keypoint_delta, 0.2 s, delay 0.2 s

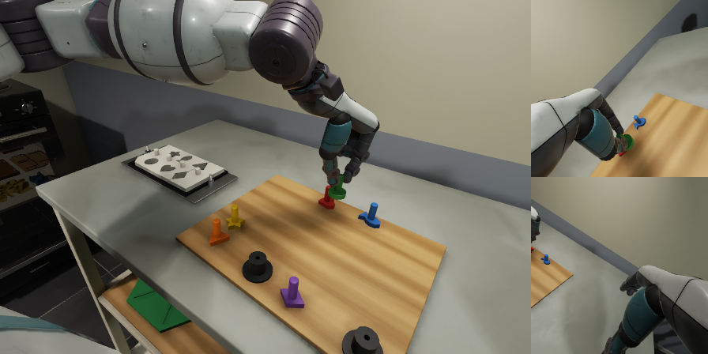R 387 131 99, 0 100 1, 60 0 80, 119, tips 21 -14 152, 30 130 154, 6 130 155. L 143 254 441, 1 100 1, -88 1 -47, 0, tips 21 -43 153, 24 -71 155, 9 -55 79. Camera 362, 1 51 86, 100 -3 0

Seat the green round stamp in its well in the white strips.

R500500500500499499500499499t500500500i500500500m500500500 L406500543t501491497i502508497m500500500
